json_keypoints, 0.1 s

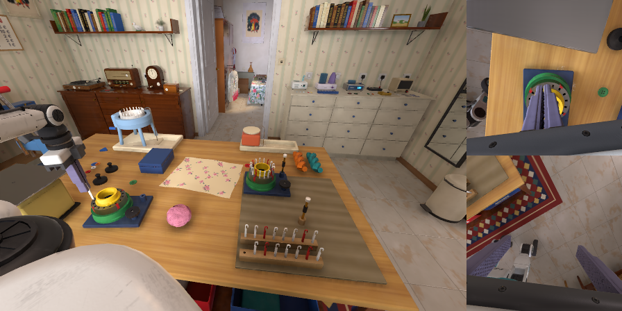R 432 -250 384, 0 0 -100, 0 -100 0, 128. L 105 777 140, 0 0 -100, 53 85 0, 3. Base. Head 46 32. Camera 133 64 573, 59 61 -52, 72 -70 0
{"right": {"points": [432.4, -250.6, 503.5, 432.4, -176.5, 383.6, 432.4, -324.5, 383.5]}, "left": {"points": [105.2, 776.9, 260.3, 111.1, 787.1, 140.3, 98.9, 767.8, 140.3]}, "base": [0.0, 0.0, 0.000], "head": [0.798, 0.551]}

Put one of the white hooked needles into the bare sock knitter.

{"right": {"points": [432.6, -250.6, 503.3, 432.6, -176.5, 383.4, 432.5, -324.5, 383.3]}, "left": {"points": [107.3, 777.7, 255.3, 112.4, 786.6, 135.3, 101.8, 769.7, 135.3]}, "head": [0.796, 0.553]}
